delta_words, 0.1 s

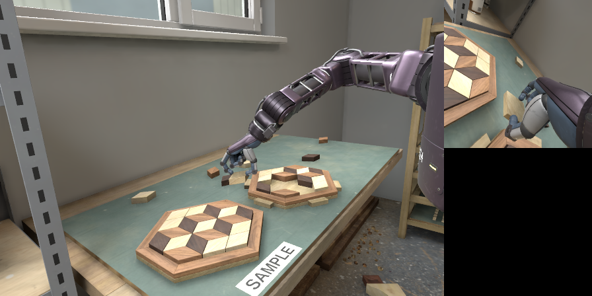R 31 275 727, -3 100 -4, -95 -1 31, 21, tips 14 16 91, 14 61 92, 5 38 53, -8 34 48, -18 34 43. Base. Camera 359, -1 26 97, 100 5 0

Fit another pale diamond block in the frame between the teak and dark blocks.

R right 64 down 3 away 15 tipnear 1 ccw 4 close 15t500507498i501492497m500500500r499501499l500501499 B500500500
